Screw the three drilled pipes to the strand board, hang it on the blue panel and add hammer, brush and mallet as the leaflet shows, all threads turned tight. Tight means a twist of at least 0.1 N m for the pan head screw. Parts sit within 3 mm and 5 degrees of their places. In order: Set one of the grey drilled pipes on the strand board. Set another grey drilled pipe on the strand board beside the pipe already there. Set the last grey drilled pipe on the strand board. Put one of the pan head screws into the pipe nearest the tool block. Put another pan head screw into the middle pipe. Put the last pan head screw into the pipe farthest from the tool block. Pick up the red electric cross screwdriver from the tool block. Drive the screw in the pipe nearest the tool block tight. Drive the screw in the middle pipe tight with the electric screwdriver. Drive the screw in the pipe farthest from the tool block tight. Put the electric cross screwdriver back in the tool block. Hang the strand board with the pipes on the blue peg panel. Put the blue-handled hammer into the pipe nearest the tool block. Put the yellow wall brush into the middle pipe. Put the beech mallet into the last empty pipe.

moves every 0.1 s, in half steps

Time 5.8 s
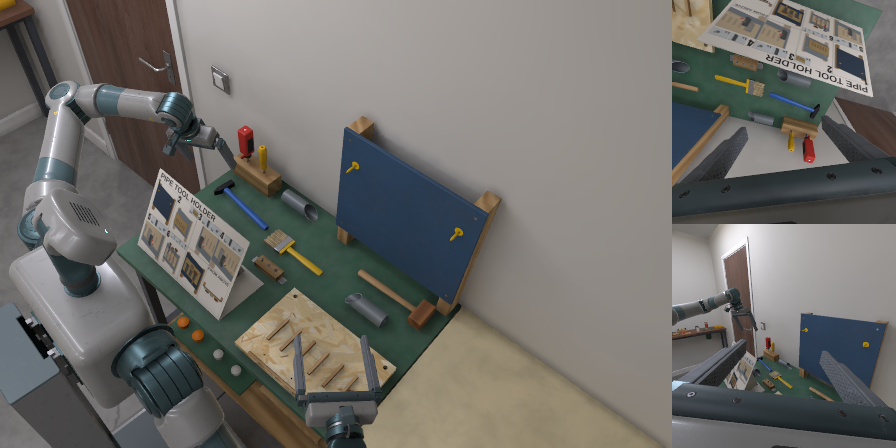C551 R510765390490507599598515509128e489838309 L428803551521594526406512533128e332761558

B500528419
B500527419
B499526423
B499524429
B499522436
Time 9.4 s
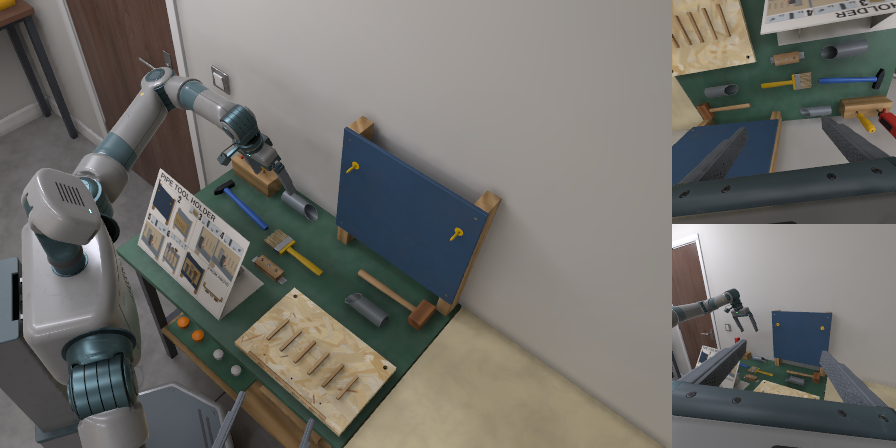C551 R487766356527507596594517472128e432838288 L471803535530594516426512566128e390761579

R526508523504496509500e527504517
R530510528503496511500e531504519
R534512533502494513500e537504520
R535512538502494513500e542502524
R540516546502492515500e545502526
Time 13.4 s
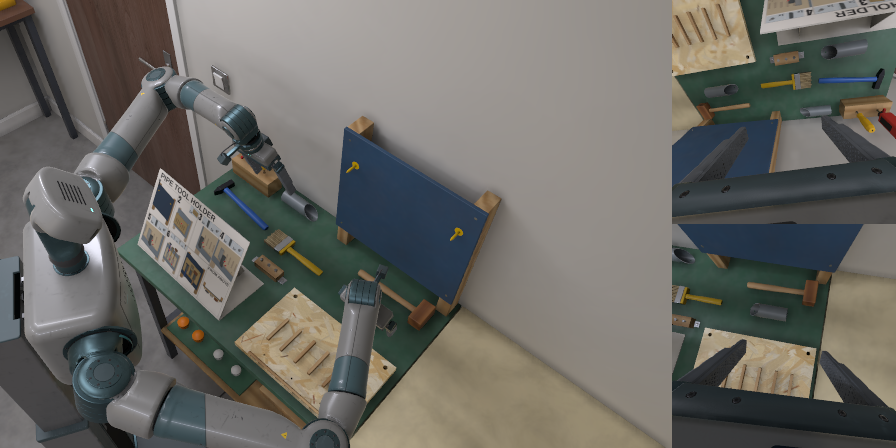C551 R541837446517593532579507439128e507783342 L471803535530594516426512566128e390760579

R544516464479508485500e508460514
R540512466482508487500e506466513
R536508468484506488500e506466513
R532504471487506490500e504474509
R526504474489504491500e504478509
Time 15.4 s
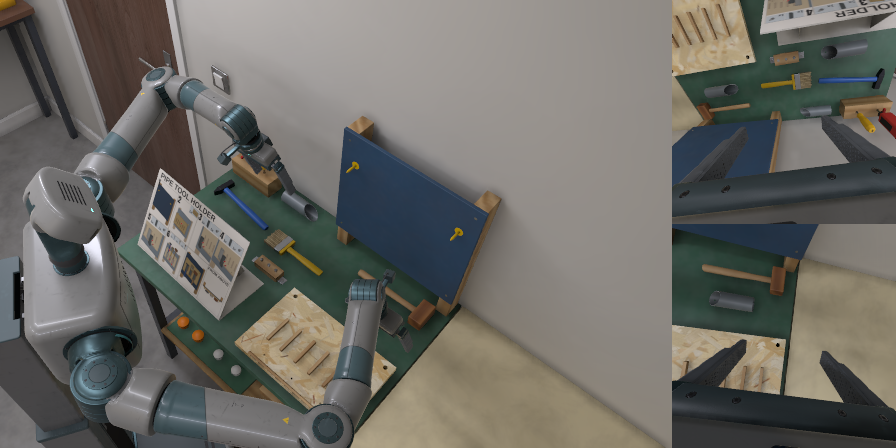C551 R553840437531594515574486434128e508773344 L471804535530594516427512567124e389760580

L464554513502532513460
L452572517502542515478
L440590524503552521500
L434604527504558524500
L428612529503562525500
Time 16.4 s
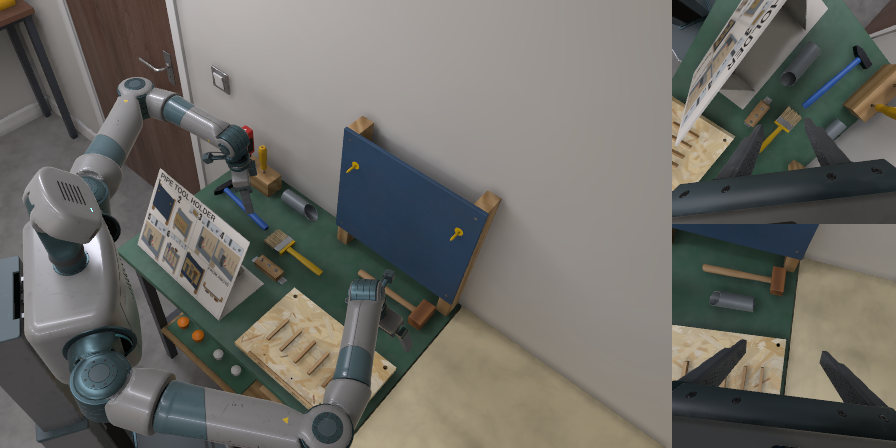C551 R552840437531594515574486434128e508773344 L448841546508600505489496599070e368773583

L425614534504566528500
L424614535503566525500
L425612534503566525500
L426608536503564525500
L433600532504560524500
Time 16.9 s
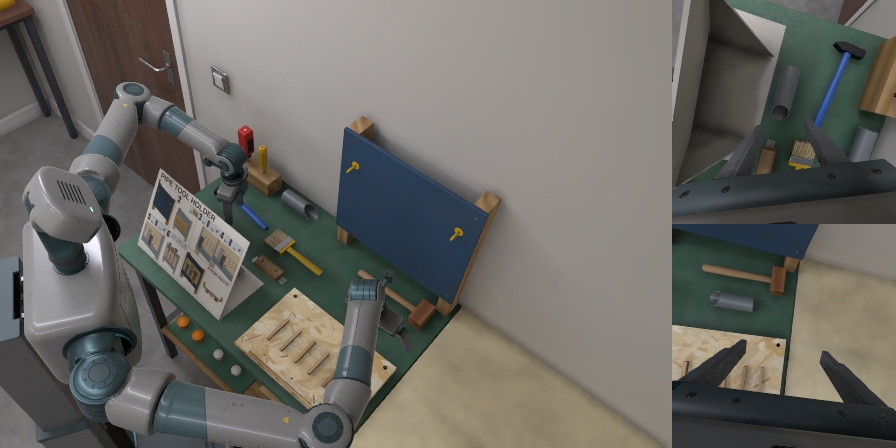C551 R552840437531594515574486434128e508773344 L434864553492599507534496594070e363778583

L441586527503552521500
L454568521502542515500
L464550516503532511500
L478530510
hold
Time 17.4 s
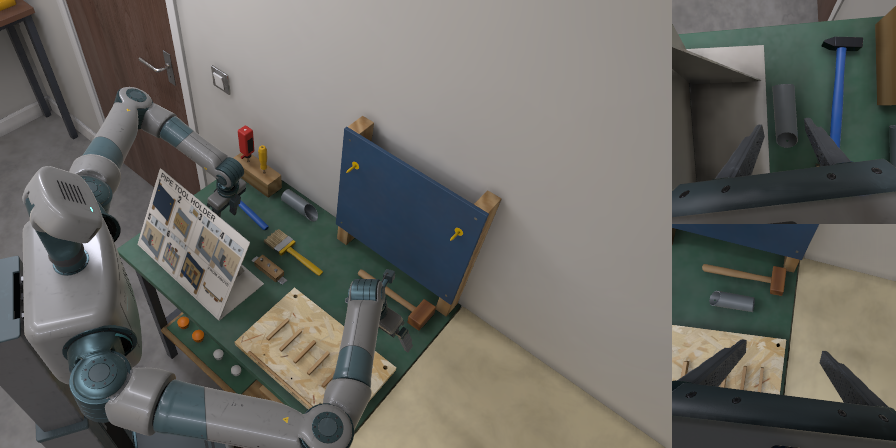C551 R552840437531594515574486434128e508773344 L425878558484598512560500580070e362782582

hold
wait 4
L500496496
hold
hold
hold
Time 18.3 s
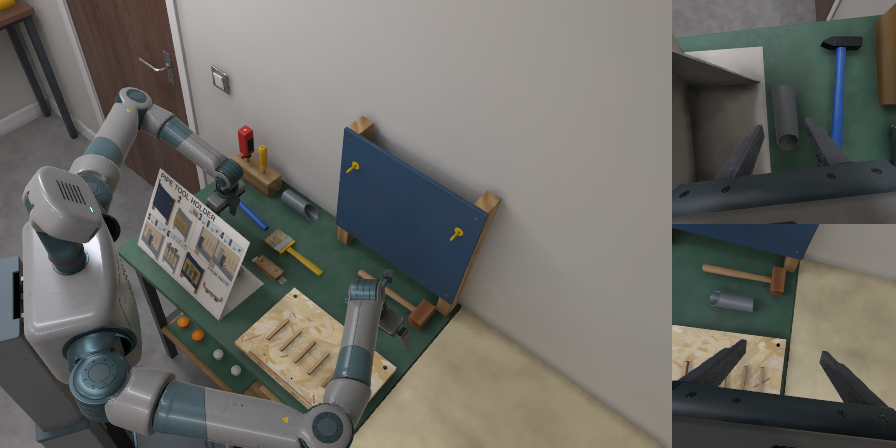C551 R552840437531594515574486434128e508773344 L425878558484598512561500580070e362782582

hold
L497514501499504502500
L495534504501506503500
L492558509501508503500e517514499
L489568510e515518498
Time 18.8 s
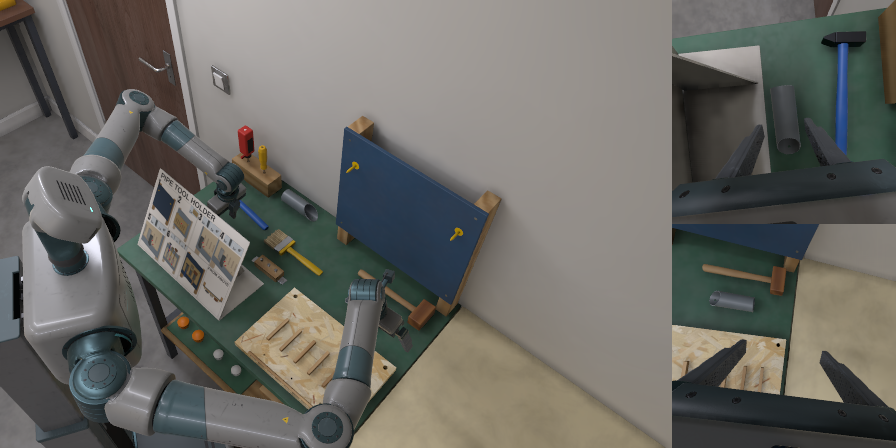C551 R552840437531594515574486434128e508773344 L424884559483598513563501578070e363784582

L491564511
L491554506501504498500
L492544505501502498500
L492536502
L494522501
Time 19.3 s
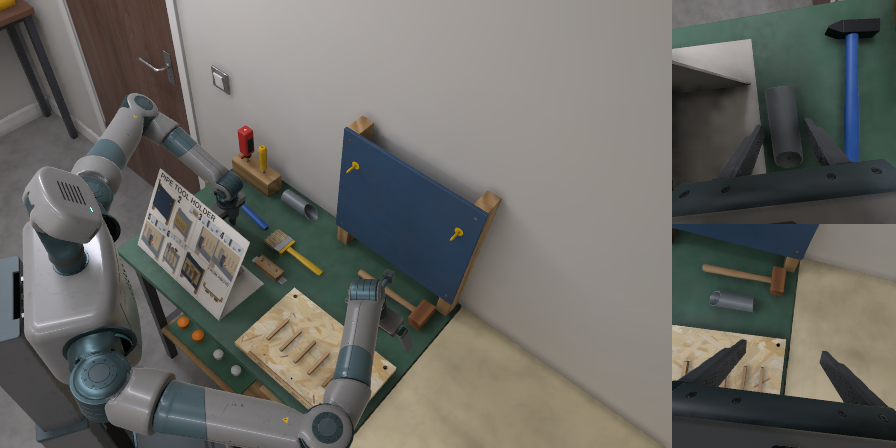C551 R552840437531594515574486434128e508773344 L422895561483598513564500577070e365787581

hold
L498502499
hold
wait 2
L499498497500500500460
L499498497500500500460
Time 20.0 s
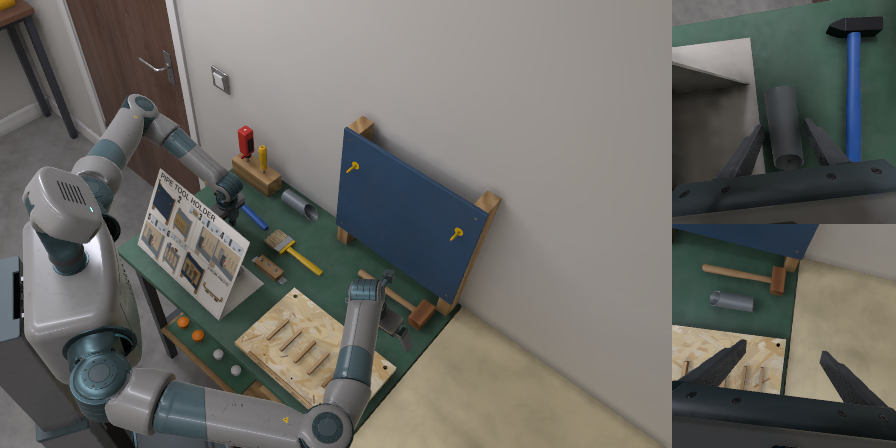C551 R552840437531594515574486434128e508773344 L422896561484598513564500577059e365787581

L499498497500500500460
L499498497500500500490
L498498499500500500490
L498498499500500500490
L498486499
L499468497
L500442496
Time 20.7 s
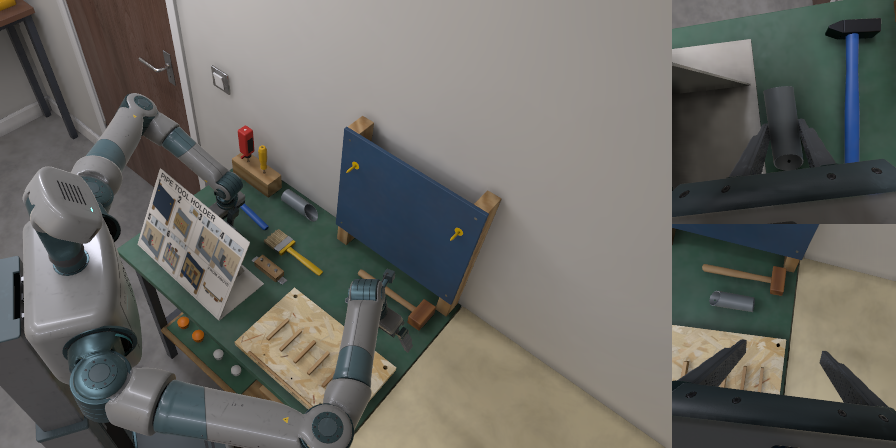C551 R552840437531594515574486434128e508773344 L422893561484598513564500577049e365787581

L505416491
L523408474
L549416451
L576438427
L595462411e621516488
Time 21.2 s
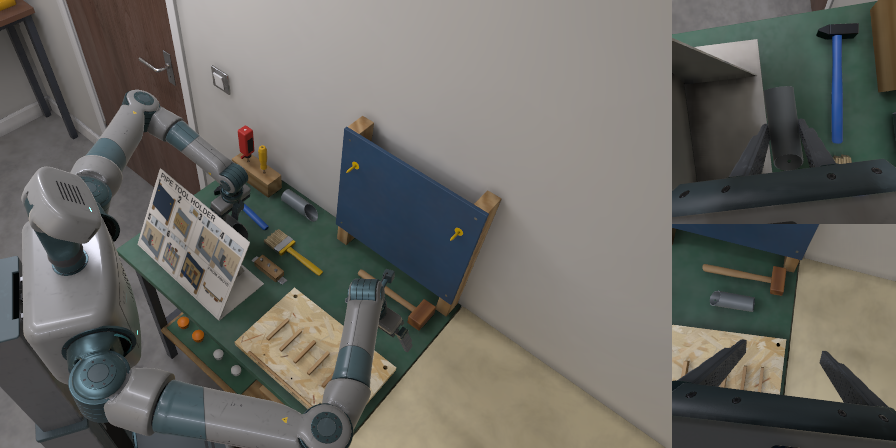C551 R552840437531594515574486434128e508773344 L430879553484598513564500577049e368784582

L605478403
L607488399
L605490398
L605492395501502498500
L605490395501506498500
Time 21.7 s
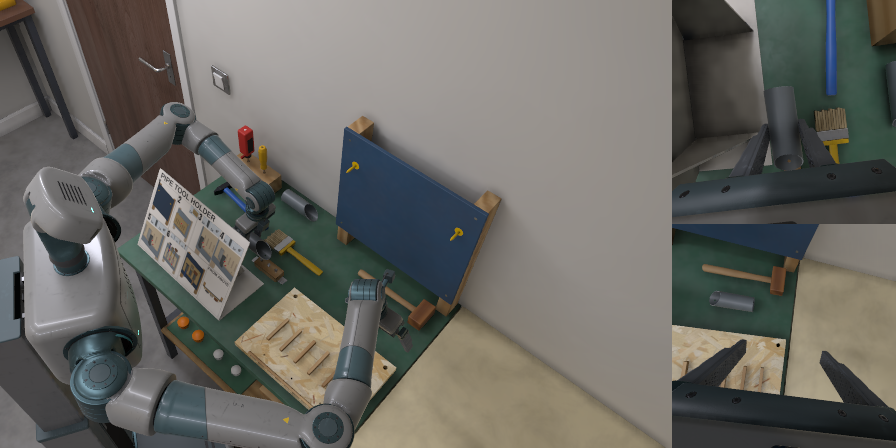C551 R552840437531594515574486434128e508773344 L451877534483598514564500577049e394789576

L602490392499514497500
L599490390499524497500
L595490385499534497500e627510428
L589490383499546497500
L584490380499556497500
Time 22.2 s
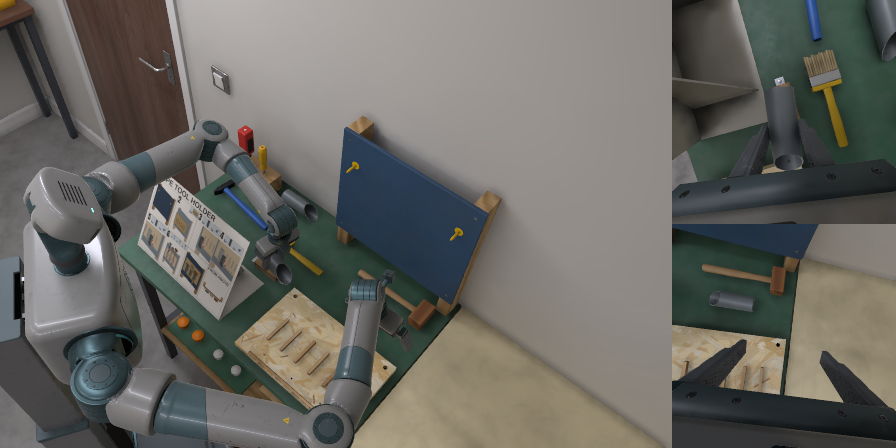C551 R552840437531594515574486434128e508773344 L471875512487598516578500562049e419792563

L575490379500566496500
L565488380500572496500
L551488383500576496500
L541488389500576496500
L528490390499576497500
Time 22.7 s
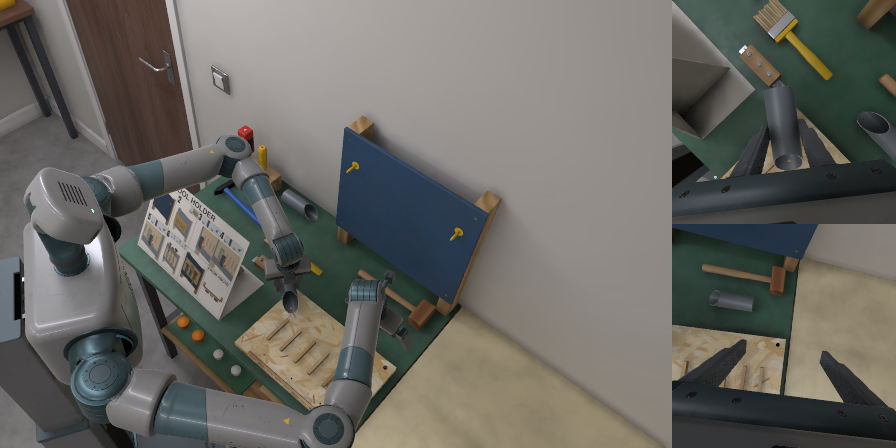C551 R552840436530594515574487434128e508773344 L482873490499598520598498518049e438792548

L517490393499576497500
L504490394499576497500
L494490400500576496500
L484488401499576497500
L478490402499574497500
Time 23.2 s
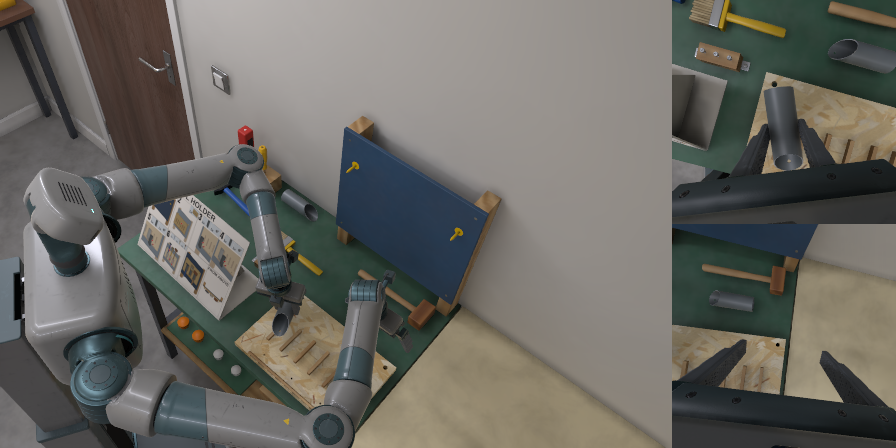C551 R552840436530594515574487434128e508773344 L483872469511598518594496466049e447791537

L474500409499570497500
L476520421499560497500
L480536441500546500500
L487546464500528500500
L493540484
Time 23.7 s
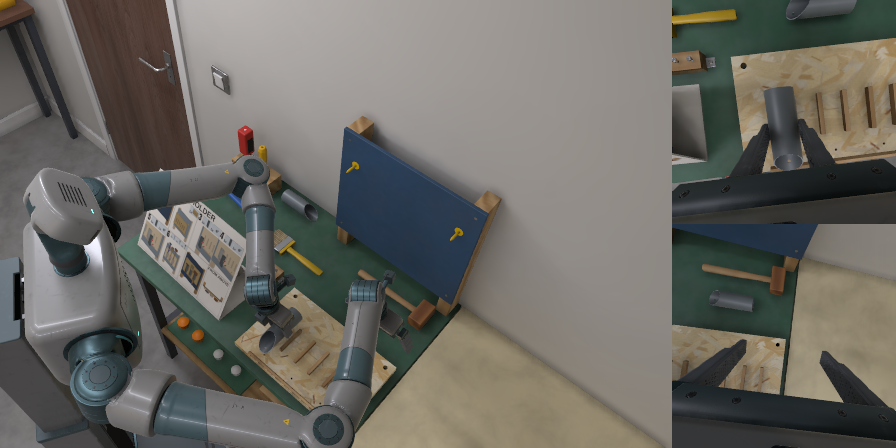C551 R553840436530594515574487434128e508773344 L480877456517598513577495436049e452793529

L496526495
hold
hold
hold
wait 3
L498498503
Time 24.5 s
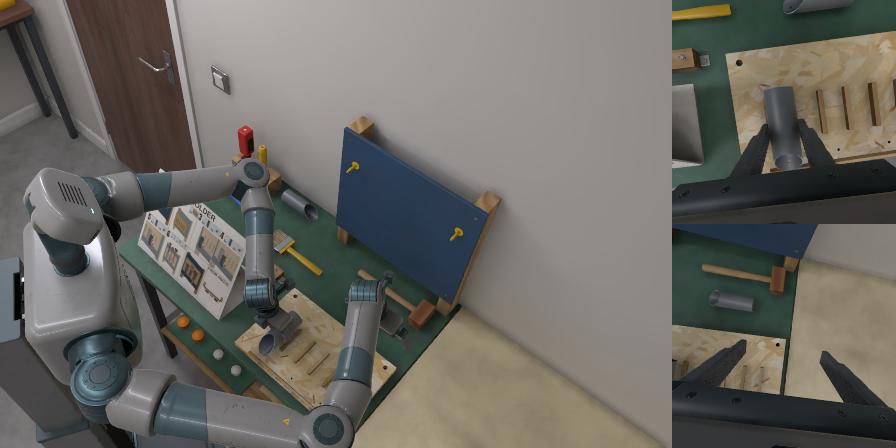C551 R553840436530594515574487434128e508773344 L479879456517598513576495436049e452795528

hold
L496498502
hold
hold
L496510502
L494520501501502498500
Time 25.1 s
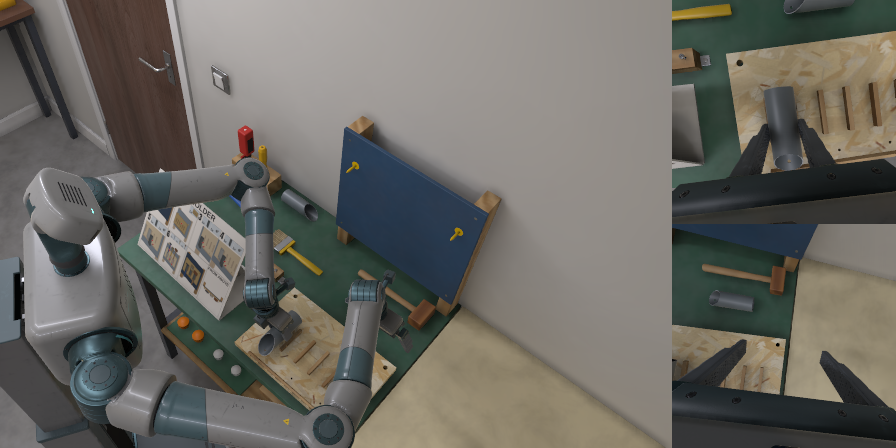C551 R552840436530594515574487434128e508773344 L479880456517598513576495436049e452795529

L494528501
L497526501
L497520501
L497516501
L497510498
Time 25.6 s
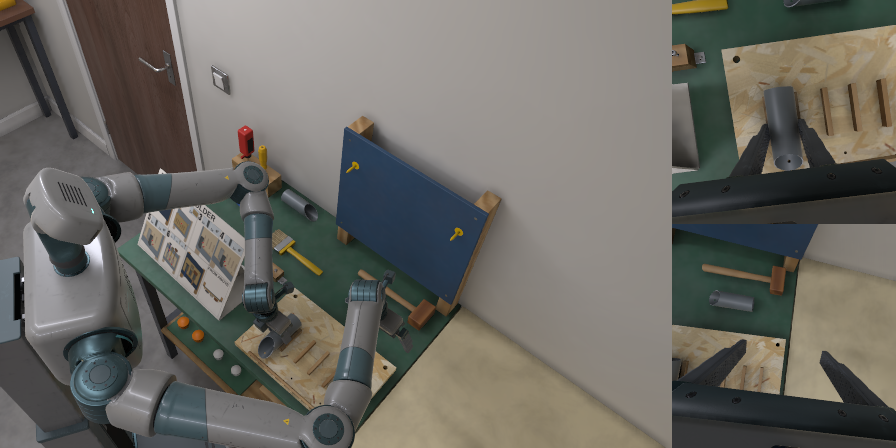C551 R553840436530594515574487434128e508773344 L479885456518597513576495435049e451798528

L495506497
hold
L495502497
L496502500
L496504500
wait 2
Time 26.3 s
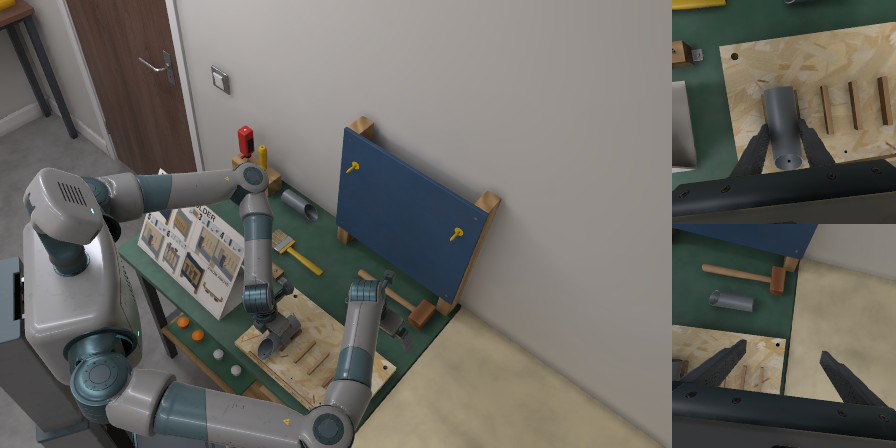C551 R552840436531594515574487434128e508773344 L478886456518598513576495435049e451799528

L497498501500500500500
hold
hold
hold
L497498501500500500516
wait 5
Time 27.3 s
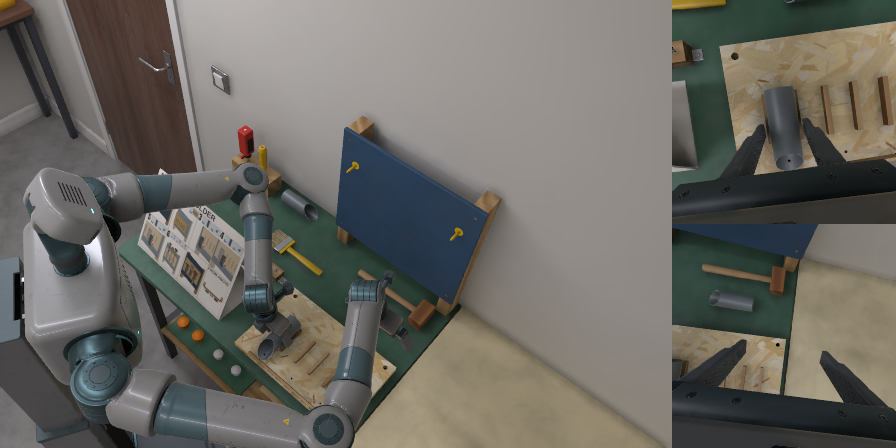C551 R552840436530594515574487434128e508773344 L478886456518598513576495435065e451799528

L497492501
L494478499501500498500
L490456501499498497500
L489430510499492497500
L493422534497484498500
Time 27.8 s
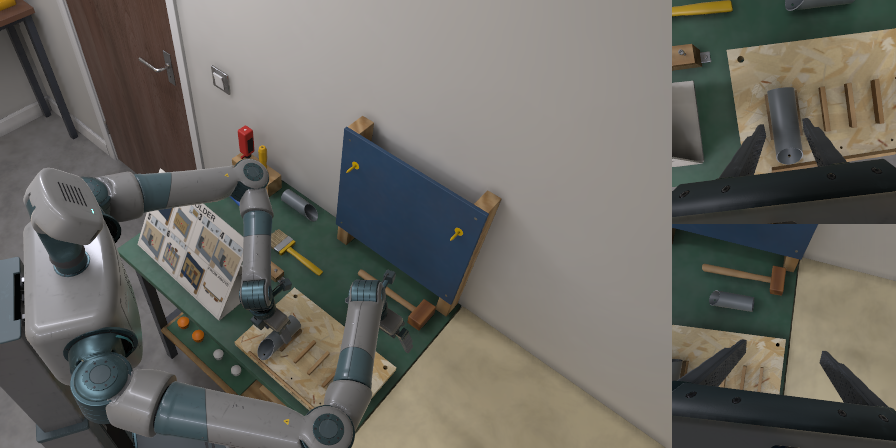C551 R553840436530594515574487434128e508773344 L477879456518597513577494436065e451796529

L507436572496472495500
L518464608496462495500
L528486633494454494500
L532498642494452494500
L533504645493450493500
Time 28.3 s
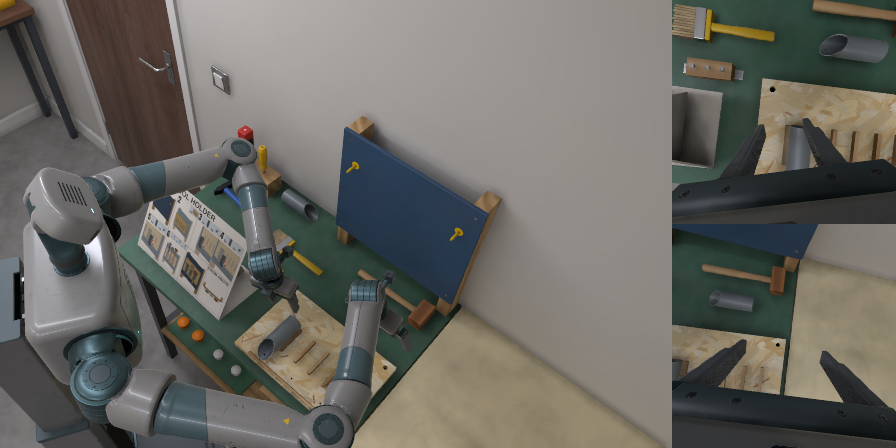C551 R553840436530594515574487434128e508773344 L482873477518597514591489459065e442791544

L532506642494450491500
L531506644494450491500
L531506644494452491500
L529506647494452491500
L525508645494450491500
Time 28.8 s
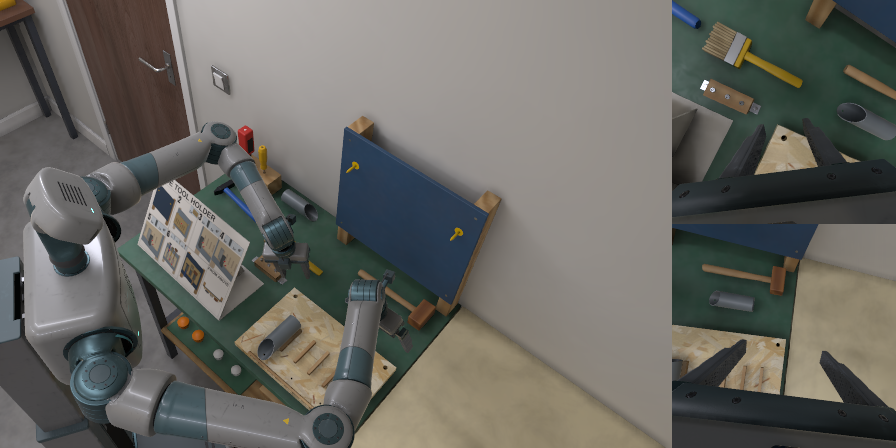C551 R552840436531594515574487434128e508773344 L489875506518597515598483492065e426790559

L523508646494450491500e437492545
L521508645495450492500
L518506645495450492500
L515506646494452491500
L511508646494450491500
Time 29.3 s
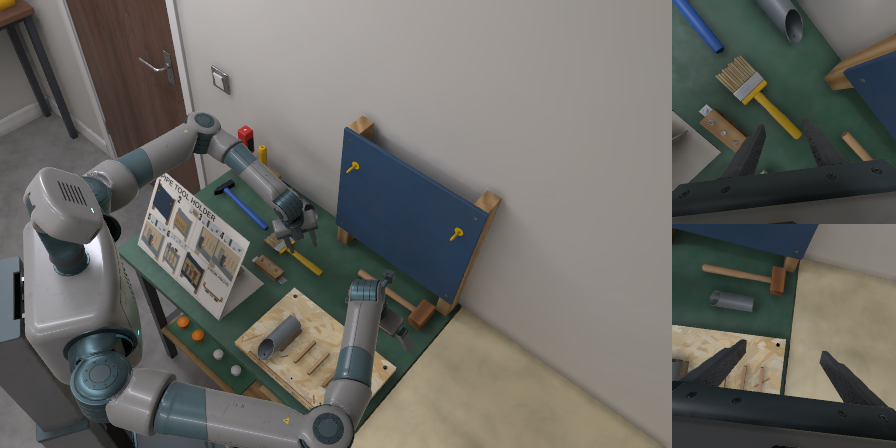C551 R552840436531594515574487434128e508773344 L493876535517597517594479526065e413789568

L507508648494450491500
L504508646494450491500
L499508645495452492500
L495508645495452492500
L494508640495454492500
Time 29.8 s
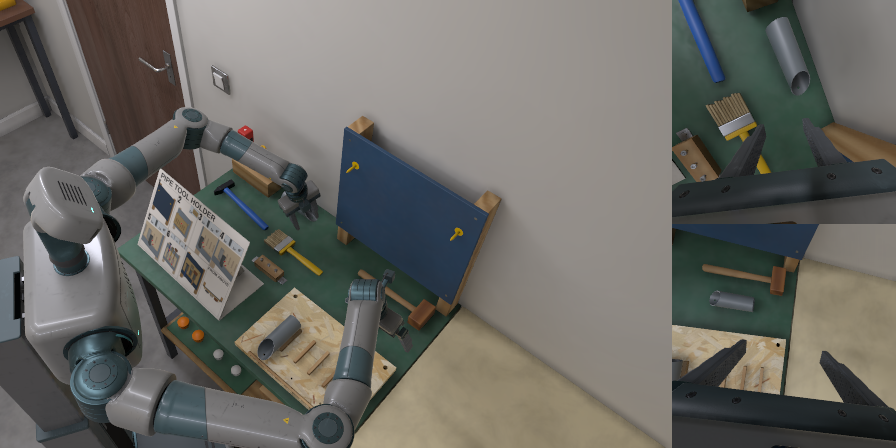C551 R552840437531594515574486434128e508773344 L494879563516597518579477557065e404789572

L491508629495456492500
L491508610495462492500e488502504
L491504586497470493500e496500502
L493502561499478494500
L495498535
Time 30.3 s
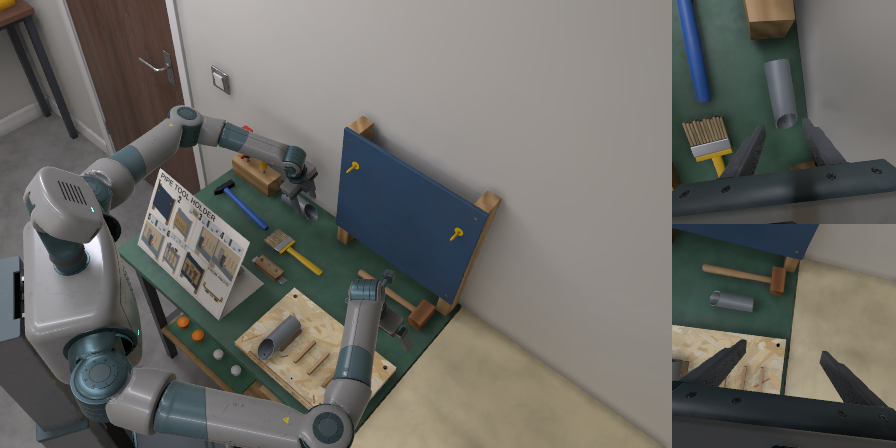C551 R552840437531594515574486434128e508773344 L493880583515597518563476574065e400789574

hold
hold
hold
L499498497
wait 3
L500496496
hold
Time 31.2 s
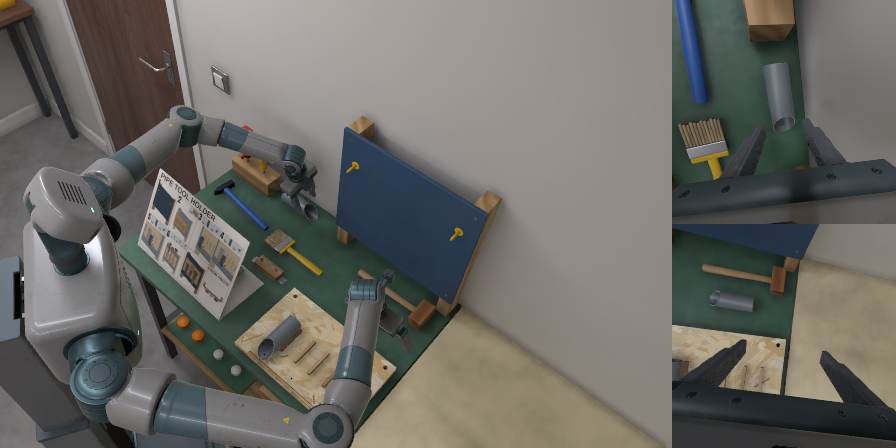C551 R552840437531594515574486434128e508773344 L493881584516597519562476575065e400790574

hold
hold
hold
L501514498500500500495
L504532500
L507554504499502502500
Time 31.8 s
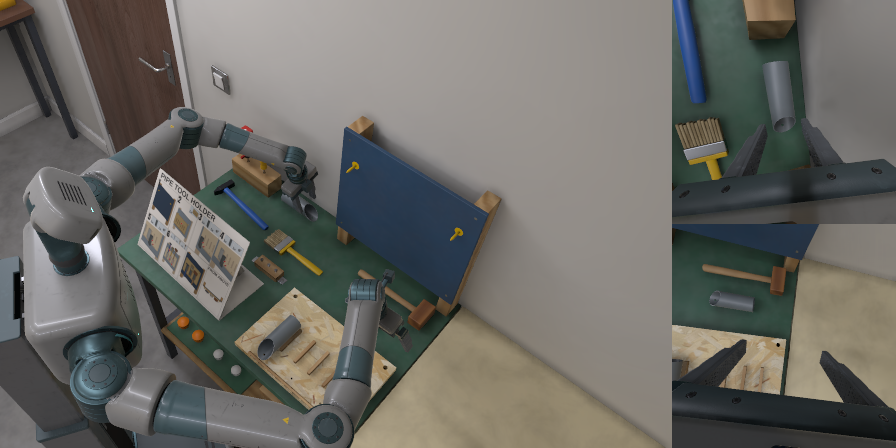C551 R552840437531594515574486434128e508773344 L493883584515597519562476575060e401790573

L510564506
L507562507
L507550507
L504540505
L502532504
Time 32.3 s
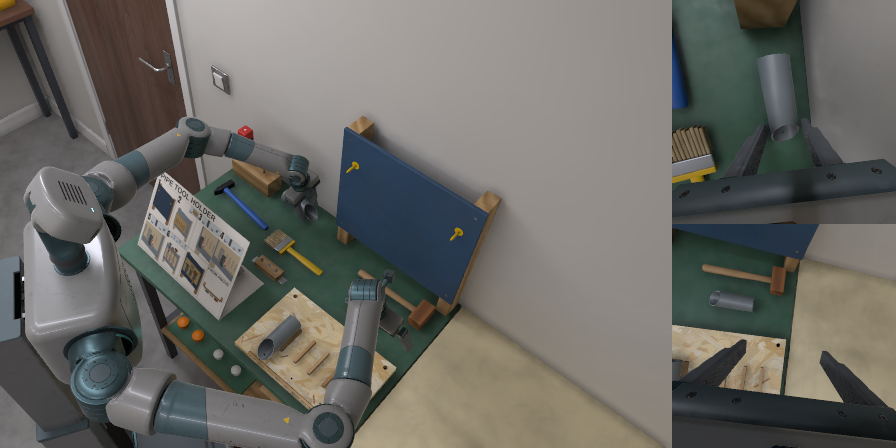C551 R552840437531594515574486434128e508773344 L495895586515597518563477574060e405796570

L502520501
hold
hold
L498498499
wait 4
L498496499
hold
hold
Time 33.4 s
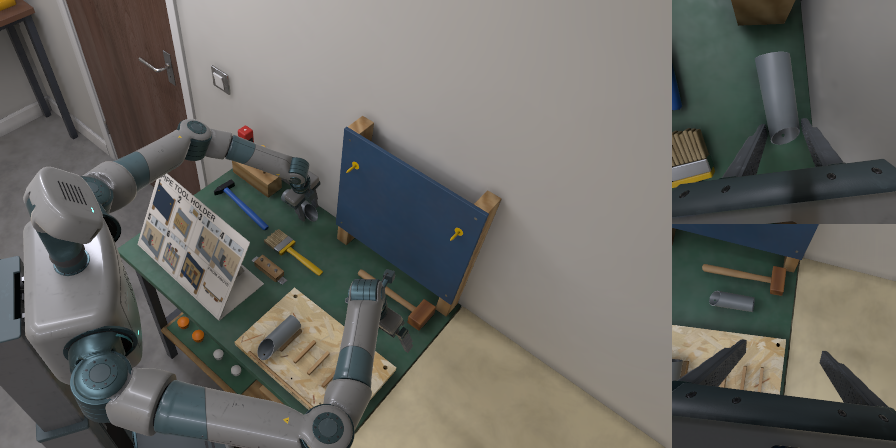C551 R552840437531594515574486434128e508773344 L495897586515597518563476574060e406798569

L498496499500500500460
L498496499500500500460
L498496499500500500460
L499496497501500498490
L498496496501500498490
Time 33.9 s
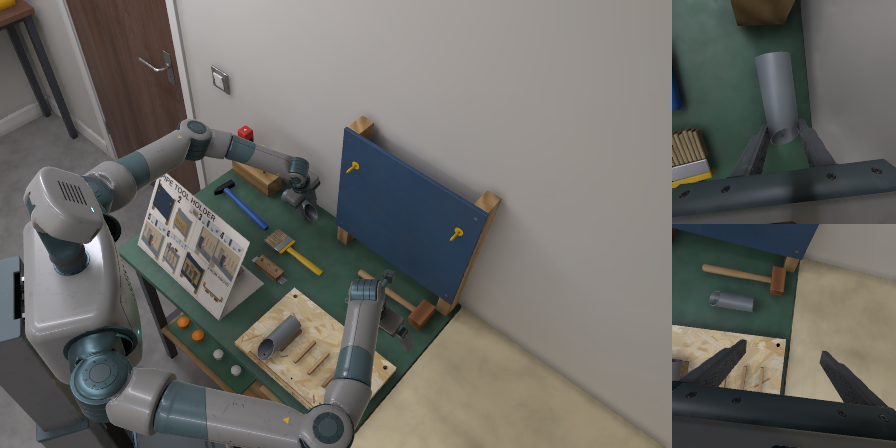C551 R552840437531594515574486434128e508773344 L495897586515597518563476574049e406798569

L498498496500500500490
L497486498
L498468499
L499440494
L497412489500502500500
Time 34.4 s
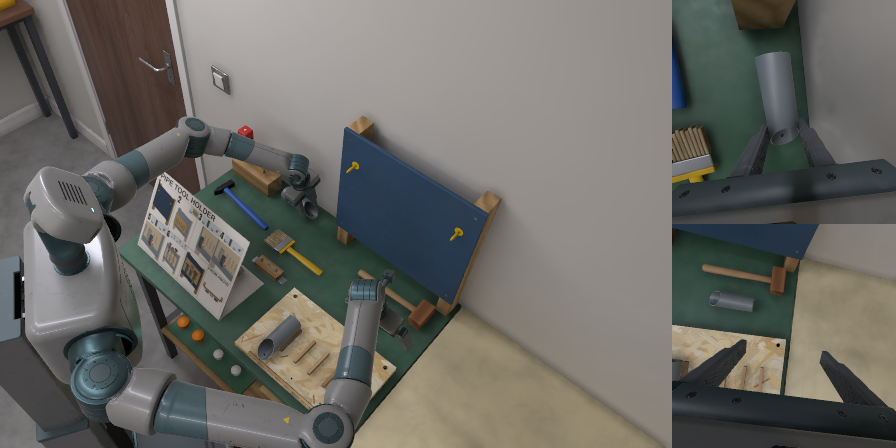C551 R552840437530594515574486434128e508773344 L495892586515597518563476574049e405796570

L499398467500508500500
L499396433500518500500
L498410400502528501500
L498426374502536501500
L498440362500540500500e508474503
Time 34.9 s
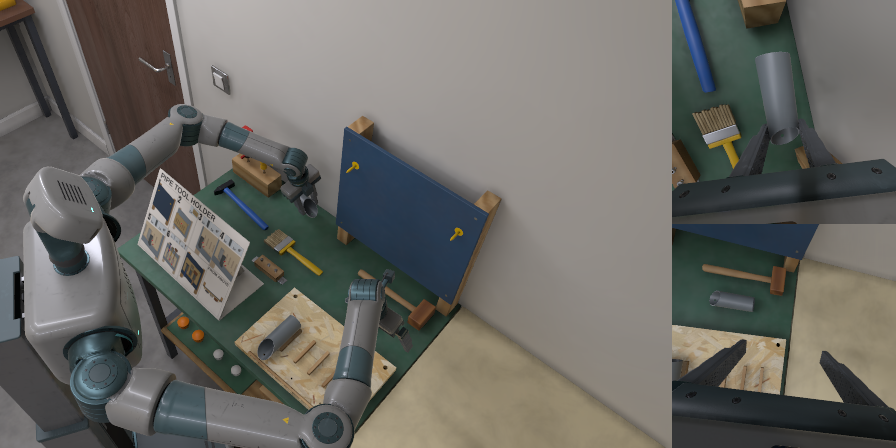C551 R552840437531594515574486434128e508773344 L495874571518597517573475564049e401788574

L498448355499542502500
L497450352499544502500
L497454350499544502500
L495458349499544502500
L495464349499544502500
